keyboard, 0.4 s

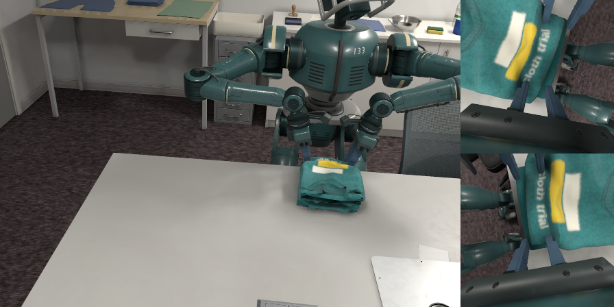R 272 764 1273, 30 95 -1, -6 1 -100, 33. L 403 763 1253, -29 96 2, 8 1 100, 32. Base. Camera 1559, 2 51 86, 100 -3 0

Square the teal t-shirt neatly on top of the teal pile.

R> r1 s8 L> r1 s7
